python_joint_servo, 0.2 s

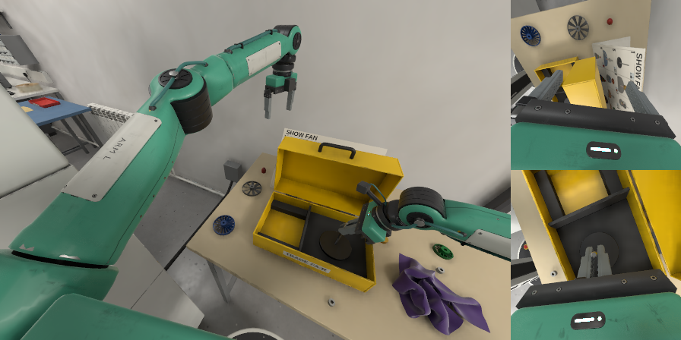R joints 87 66 -96 129 -97 55 -1, 479 -200 146, 20 43 -88, 91 -42 1, 7. L joints 109 -1 -97 30 106 -103 -94, 772 52 393, 0 0 -100, 82 -58 0, 110. Torso joints 629. Base. Camera 140 14 630, 75 15 -64, 20 -98 0
right.servo_j([1.514, 1.152, -1.684, 2.255, -1.691, 0.967, -0.026])
right.gripper.move(0.007)
left.servo_j([1.904, -0.010, -1.694, 0.529, 1.846, -1.790, -1.638])
left.gripper.move(0.110)
torso.move(0.629)
base.move(0.000, 0.000, 0.000)

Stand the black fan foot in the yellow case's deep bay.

right.servo_j([1.504, 1.151, -1.687, 2.250, -1.700, 0.961, -0.028])
right.gripper.move(0.000)
left.servo_j([1.903, -0.011, -1.695, 0.526, 1.846, -1.790, -1.639])
